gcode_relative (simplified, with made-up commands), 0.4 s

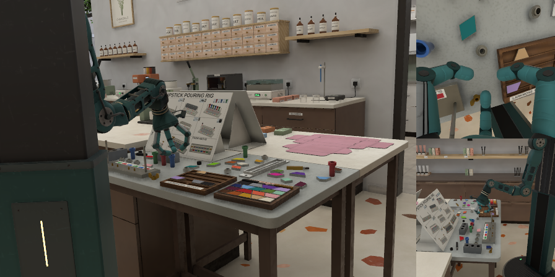R 402 -221 78, -9 -30 -95, -97 -21 15, 41, tips 0 -29 137, 24 14 136, -25 15 137. Base. Camera -901 -364 362, 98 2 -18, 1 -100 -5

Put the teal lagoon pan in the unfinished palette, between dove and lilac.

G91 G1 X0.0 Y0.0 Z0.0 A0.0 B0.0 C0.0 S40.3
M100 (base) 84.3 -4.3 -6.0
